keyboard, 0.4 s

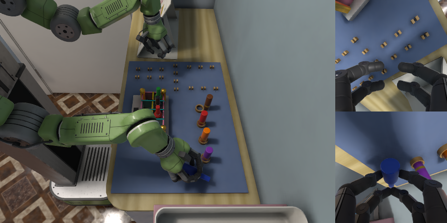R 95 618 194, 58 80 -14, 43 -15 89, 24, tips 18 -21 146, 18 20 146, -18 5 146, -18 -6 145. L -22 571 676, 14 99 0, -76 11 64, 21, tips 18 18 130, 18 -19 131, -18 -19 131, -18 19 131. Base. Camera 1570, 2 83 55, 100 -2 0

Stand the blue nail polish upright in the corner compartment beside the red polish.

R> a76 w17 k3 q35 j2 x15
